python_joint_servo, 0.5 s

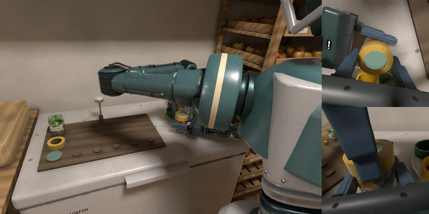R joints 56 -16 -104 64 -96 -11 -22, 340 363 47, 11 99 -11, 99 -11 0, 57. L joints 41 81 -45 127 82 -91 -138, 337 342 89, 1 0 -100, 1 100 0, 59. Torso joints 406. Base. Camera -413 219 506, 85 25 -45, 31 -95 5
right.servo_j([0.977, -0.274, -1.814, 1.118, -1.679, -0.194, -0.380])
right.gripper.move(0.057)
left.servo_j([0.721, 1.411, -0.789, 2.212, 1.435, -1.586, -2.403])
left.gripper.move(0.059)
torso.move(0.406)
base.move(0.000, 0.000, 0.000)

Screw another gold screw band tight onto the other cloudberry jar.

right.servo_j([0.981, -0.274, -1.821, 1.118, -1.686, -0.204, -0.366])
right.gripper.move(0.047)
left.servo_j([0.719, 1.417, -0.786, 2.212, 1.441, -1.577, -2.888])
left.gripper.move(0.073)
